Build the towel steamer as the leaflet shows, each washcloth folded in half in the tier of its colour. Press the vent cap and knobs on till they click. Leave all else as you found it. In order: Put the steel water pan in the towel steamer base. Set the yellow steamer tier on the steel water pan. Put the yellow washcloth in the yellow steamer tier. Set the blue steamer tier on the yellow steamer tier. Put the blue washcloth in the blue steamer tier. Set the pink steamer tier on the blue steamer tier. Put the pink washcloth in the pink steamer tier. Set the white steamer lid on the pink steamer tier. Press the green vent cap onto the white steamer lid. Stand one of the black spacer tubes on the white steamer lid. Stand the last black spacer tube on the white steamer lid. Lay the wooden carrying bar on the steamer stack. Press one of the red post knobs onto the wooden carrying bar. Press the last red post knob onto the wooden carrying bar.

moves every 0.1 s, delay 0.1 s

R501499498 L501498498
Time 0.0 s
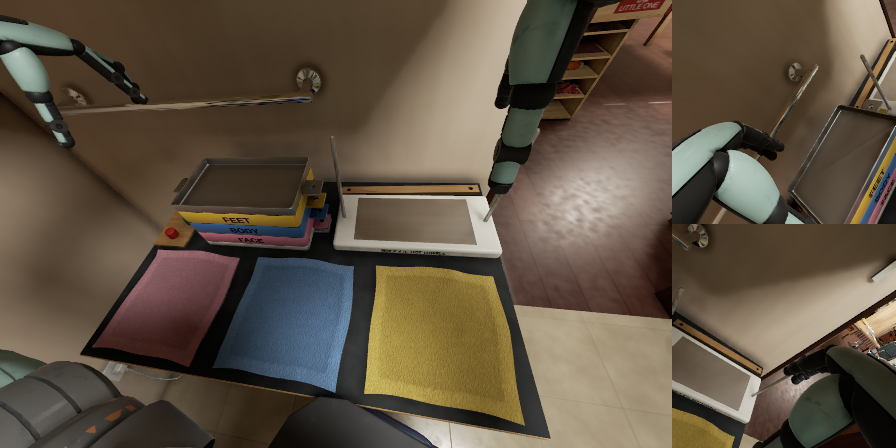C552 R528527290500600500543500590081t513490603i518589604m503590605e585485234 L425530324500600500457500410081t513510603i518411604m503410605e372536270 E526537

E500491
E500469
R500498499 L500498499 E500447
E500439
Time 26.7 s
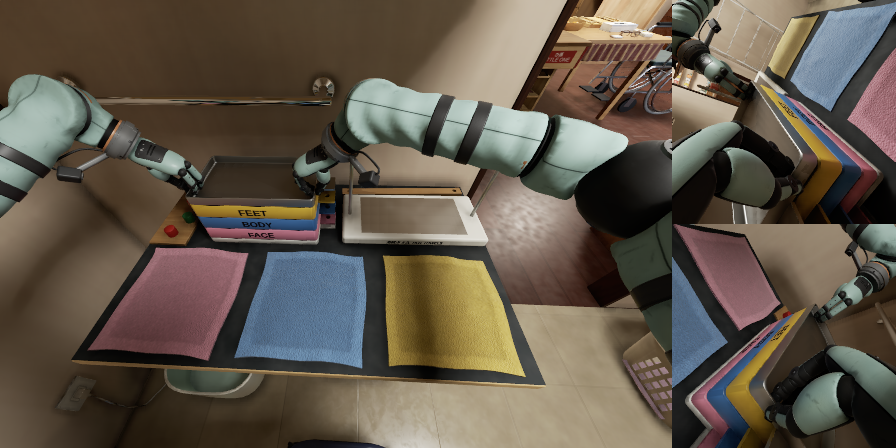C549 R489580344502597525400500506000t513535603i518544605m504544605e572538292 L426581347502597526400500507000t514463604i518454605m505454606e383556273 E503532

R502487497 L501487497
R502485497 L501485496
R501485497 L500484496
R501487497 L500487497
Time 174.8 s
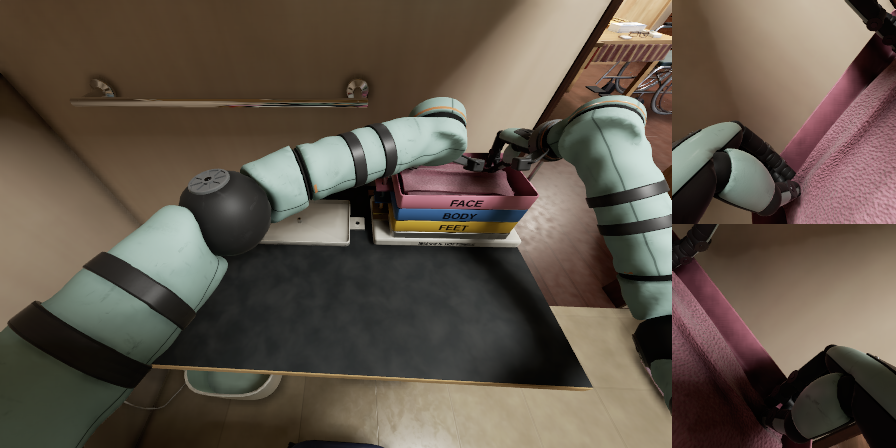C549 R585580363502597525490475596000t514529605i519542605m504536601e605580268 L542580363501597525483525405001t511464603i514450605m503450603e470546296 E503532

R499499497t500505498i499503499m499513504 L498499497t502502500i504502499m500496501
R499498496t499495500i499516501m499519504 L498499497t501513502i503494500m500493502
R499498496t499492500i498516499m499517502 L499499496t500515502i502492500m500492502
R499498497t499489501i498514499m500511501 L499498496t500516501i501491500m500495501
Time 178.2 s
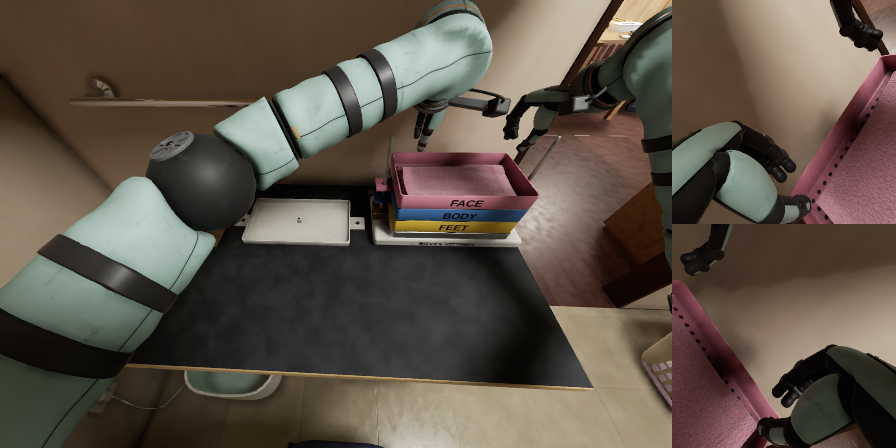C549 R584561355501599511485489598022t513522605i517557605m503556605e607565274 L541561356501599511473511404024t513479604i518442605m503442606e468536296 E503532

hold
hold
hold
Re509489496
R498498498e518477490
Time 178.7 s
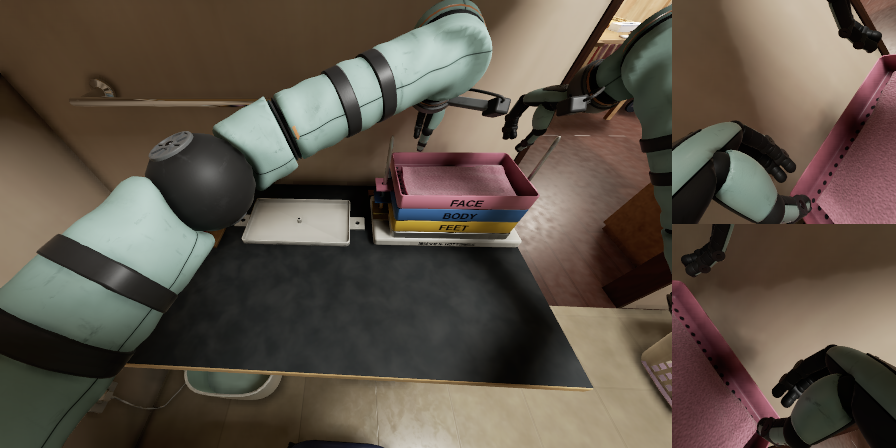C549 R583561355501599511485489598022t513522605i517557605m503556605e606565274 L540561356501599511473511404024t513479604i518442605m503442606e468536296 E503532

Re519471488
Re516470488
Re512471490
Re509471491
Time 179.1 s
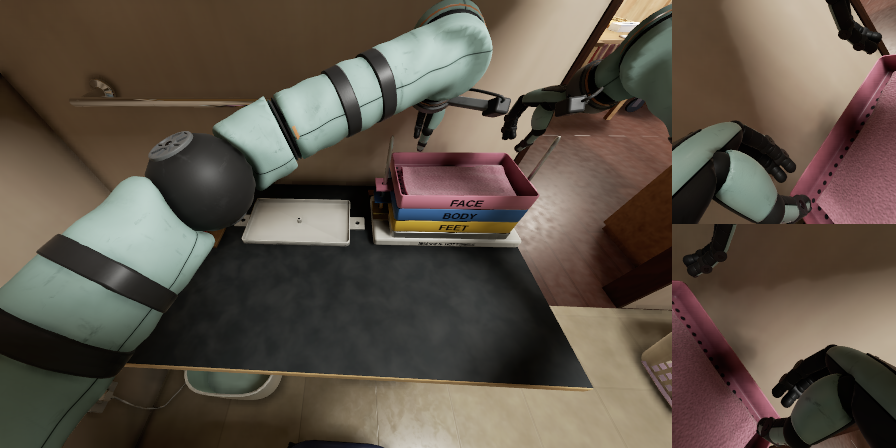C549 R583561354501599511485489598022t513522605i517557605m503556605e615554268 L540561356501599511473511404024t513479604i518442605m503442606e468536296 E503532

Re506476493
R500498499
hold
hold
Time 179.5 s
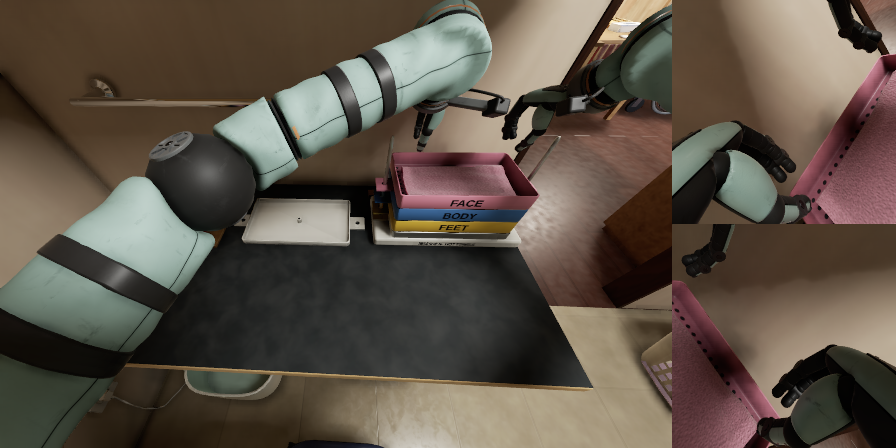C549 R583561355501599511485489598022t513522605i517557605m503556605e618544265 L540561356501599511473511404024t513479604i518442605m503442606e468536296 E503532

hold
R496498491500496500500t500498500i500502500m500502500 L495498491500503500500t500501500m500501500
R493498481501493499500 L491498482501507500500t500494499i500504499m500503499e479502508
R490497472501489498500 L487498472501511501500t500499500i500501500m500501500
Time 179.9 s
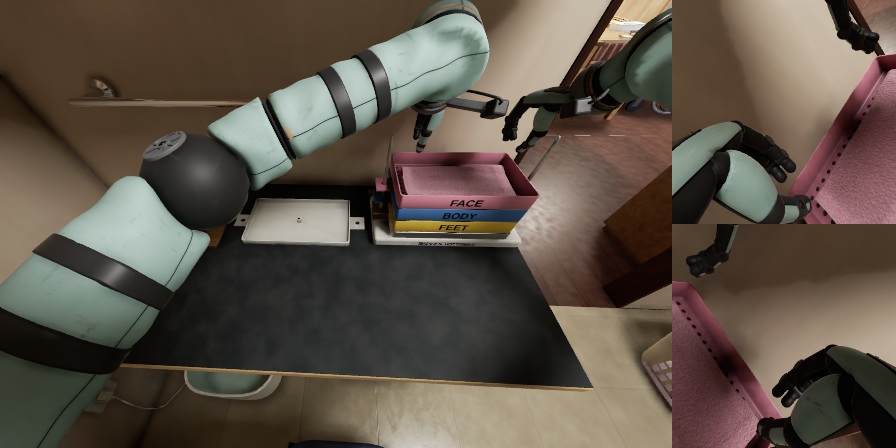C549 R582561352501599511481489598023t513521605i517557605m503557605e618544263 L539561354501599511470511405024t513479604i518443605m503443605e466536296 E503532

R488497465501486498500 L484498466501514502500t500492499i500505499m500503499
R485499463501484498500 L480500465501516502500t500502501i500499501m500499501
R482500465501484498500 L477502468501516502500m500499500
R478502470500484498500 L472504476500516502500
